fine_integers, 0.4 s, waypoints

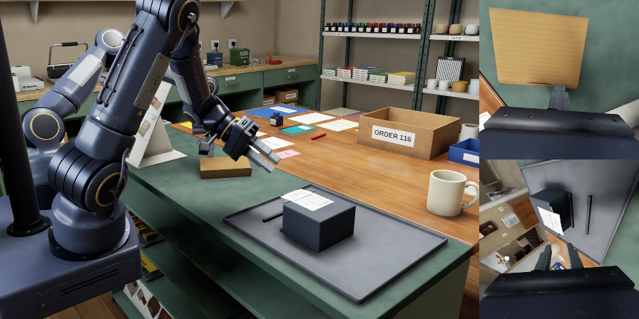R 476 -247 139, 43 -71 -56, 10 65 -76, 30. L 560 154 38, -5 -9 -99, -86 51 0, 0. Base. Camera -141 -934 481, 57 75 -34, 79 -61 -2
47638,-24687,13940,-1380,24363,-11551,3000,56039,15385,3848,15047,-26534,750,0,0,0,0

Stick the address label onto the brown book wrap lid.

47658,-26180,12376,-3530,23524,-12128,3000,55970,15407,3373,15032,-26511,700,33,-1,3,1
